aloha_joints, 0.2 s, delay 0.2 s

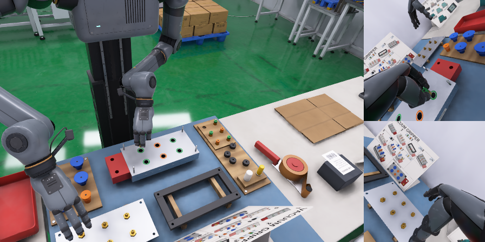R joints 35 78 -68 111 34 -32 55, 557 -287 192, 0 1 -100, 97 25 0, 96, tips 17 -13 122, 29 106 123, 6 107 125, -18 107 121. L joints -20 13 -56 114 -27 -59 33, 331 -21 113, 0 0 -100, -93 38 0, 6, tips 17 -36 123, 25 -59 125, 6 -58 124, -14 -43 56. Torso joints 859. Base. Camera 937 -230 821, -62 39 -68, 46 88 9
[-0.357, 0.228, -0.969, 1.991, -0.477, -1.033, 0.570, 0.06, 0.017, -0.036, 0.123, 0.025, -0.059, 0.125, 0.006, -0.058, 0.124, -0.014, -0.043, 0.056, 0.607, 1.366, -1.194, 1.929, 0.600, -0.557, 0.963, 1.00, 0.017, -0.013, 0.122, 0.029, 0.106, 0.123, 0.006, 0.107, 0.125, -0.018, 0.107, 0.121, 0.859, 0.000, 0.000, 0.000]

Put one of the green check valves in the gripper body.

[-0.356, 0.228, -0.965, 1.968, -0.479, -1.006, 0.579, 0.00, 0.019, -0.053, 0.117, 0.024, -0.048, 0.121, 0.006, -0.050, 0.120, -0.013, -0.042, 0.057, 0.607, 1.366, -1.194, 1.928, 0.601, -0.556, 0.962, 1.00, 0.017, -0.013, 0.122, 0.029, 0.106, 0.124, 0.006, 0.107, 0.125, -0.018, 0.107, 0.121, 0.859, 0.000, 0.000, 0.000]
